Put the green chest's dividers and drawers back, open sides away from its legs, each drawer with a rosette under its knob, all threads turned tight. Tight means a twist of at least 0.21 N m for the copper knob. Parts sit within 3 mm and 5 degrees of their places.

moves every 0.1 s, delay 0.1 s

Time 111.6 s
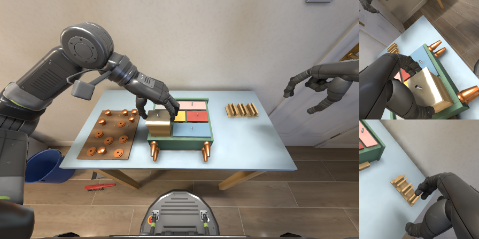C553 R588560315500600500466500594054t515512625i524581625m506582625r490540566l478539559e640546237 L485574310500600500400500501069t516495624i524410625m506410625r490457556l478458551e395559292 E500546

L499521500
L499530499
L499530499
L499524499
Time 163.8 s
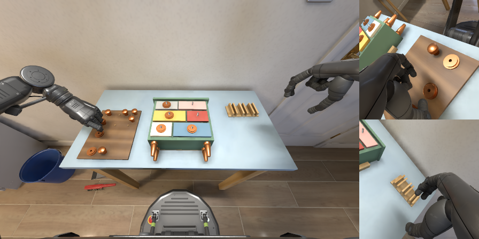C553 R588560315500600500466500594054t515512625i524581625m506582625r490540566l478539559e640546237 L414606317500600500407500538029t516484607i516423607m506456574r490460566l478461559e371551258 E500546

hold
L500504499
L501511499
L501518499
L501521499
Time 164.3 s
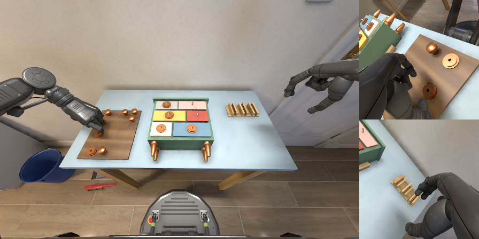C553 R588560315500600500466500594054t515512625i524581625m506582625r490540566l478539559e640546237 L414608317500600500407500538029t516484607i516423607m506456574r490460566l478461559e371551258 E500546

L500520499
L500515499
L500508500
hold
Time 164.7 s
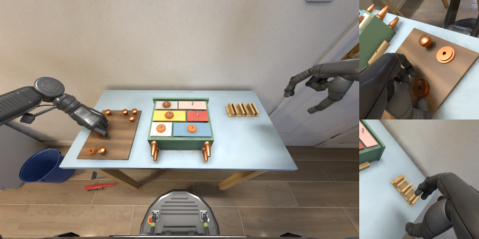C553 R588560315500600500466500594054t515512625i524581625m506582625r490540566l478539559e640546237 L414616317500600500407500538029t516484607i516423607m506456574r490460566l478461559e371553259 E500546

hold
hold
Lt501495499i501505500
hold
Lt501495500i501505500
